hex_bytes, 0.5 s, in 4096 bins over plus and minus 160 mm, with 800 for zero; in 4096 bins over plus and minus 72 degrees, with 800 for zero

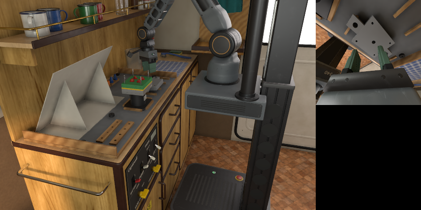R -54 414 1296, 5 100 -5, -59 7 81, 47. Base. Camera 1341, -1 44 90, 100 2 0

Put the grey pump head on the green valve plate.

4AFA889F083C7DB4C880F800800800
